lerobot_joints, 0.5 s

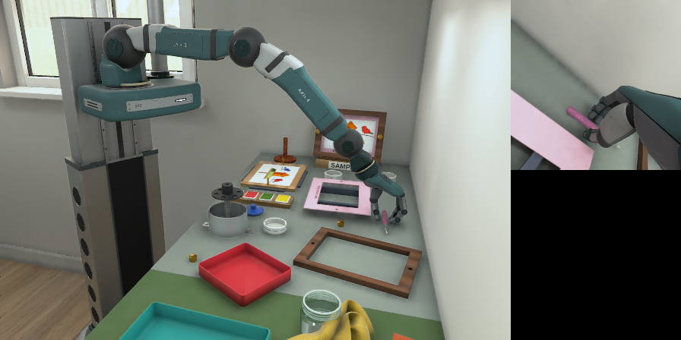R joints -33 83 54 6 4, 660 409 17, -2 3 -100, 87 50 0, 19, tips 15 30 124, 24 64 126, 6 64 125. Torso joints 771. Base. Camera 1138 -538 507, -68 65 -34, 69 72 0
{"j1.pos": -32.9, "j2.pos": 83.1, "j3.pos": 53.8, "j4.pos": 6.0, "j5.pos": 3.6, "grip.pos": 20, "thumb_x.pos": 14.9, "thumb_y.pos": 29.7, "thumb_z.pos": 124.5, "index_x.pos": 23.8, "index_y.pos": 63.8, "index_z.pos": 125.5, "middle_x.pos": 6.2, "middle_y.pos": 63.8, "middle_z.pos": 125.1, "t1.pos": 770.7, "forward.pos": 0.0, "left.pos": 0.0, "turn_left.pos": 0.0}

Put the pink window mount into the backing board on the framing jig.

{"j1.pos": -32.9, "j2.pos": 82.6, "j3.pos": 54.2, "j4.pos": 6.1, "j5.pos": 3.6, "grip.pos": 20, "thumb_x.pos": 15.0, "thumb_y.pos": 29.1, "thumb_z.pos": 124.6, "index_x.pos": 23.8, "index_y.pos": 63.9, "index_z.pos": 125.5, "middle_x.pos": 6.2, "middle_y.pos": 64.1, "middle_z.pos": 125.1, "t1.pos": 770.7, "forward.pos": -0.1, "left.pos": 0.0, "turn_left.pos": 0.0}
